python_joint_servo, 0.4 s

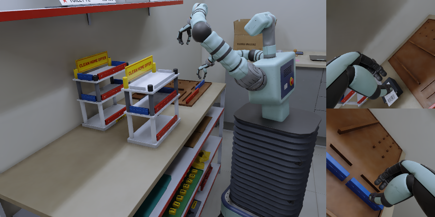R joints 73 62 -54 98 84 -77 60, 602 -203 948, 0 0 -100, 97 26 -1, 18, tips 13 24 105, 18 55 106, 3 54 105. L joints 143 61 -92 90 134 -111 107, 513 139 1267, 0 0 -100, -97 -26 0, 18, tips 13 -24 104, 18 -55 105, 4 -54 105. Torso joints 212. Base. Camera -375 1362 1507, 61 -68 -40, -76 -65 -5
right.servo_j([1.266, 1.081, -0.951, 1.710, 1.466, -1.344, 1.054])
right.gripper.move(0.018)
right.move_thumb(0.013, 0.024, 0.105)
right.move_index(0.018, 0.055, 0.106)
right.move_middle(0.003, 0.054, 0.105)
left.servo_j([2.495, 1.068, -1.608, 1.577, 2.343, -1.937, 1.862])
left.gripper.move(0.018)
left.move_thumb(0.013, -0.024, 0.104)
left.move_index(0.018, -0.055, 0.105)
left.move_middle(0.004, -0.054, 0.105)
torso.move(0.212)
base.move(0.000, 0.000, 0.000)

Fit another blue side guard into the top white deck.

right.servo_j([1.255, 1.081, -0.952, 1.713, 1.448, -1.331, 1.054])
right.move_thumb(0.013, 0.023, 0.104)
left.servo_j([2.494, 1.068, -1.608, 1.576, 2.343, -1.937, 1.861])
left.move_index(0.018, -0.055, 0.106)
